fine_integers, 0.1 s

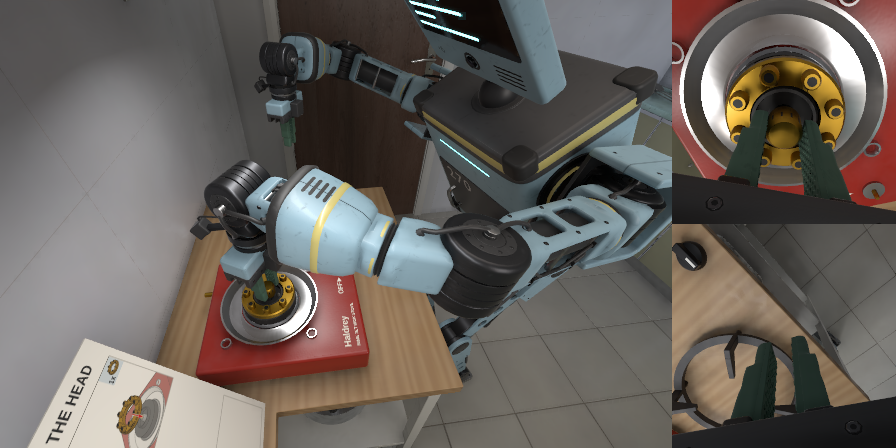R 492 -330 1018, -1 -1 -100, -66 -75 1, 14. L 641 112 965, 0 0 -100, -68 -74 0, 26. Base. Camera 627 474 1415, -24 -71 -67, -94 33 -2
49217,-32995,101846,29280,-11114,-49,1413,64147,11235,96458,29272,-11375,-26,2628,0,0,0

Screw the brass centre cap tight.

49207,-33001,101836,29281,-11111,-48,1413,64138,11129,96462,25689,-17993,-1,0,-19,-12,-1
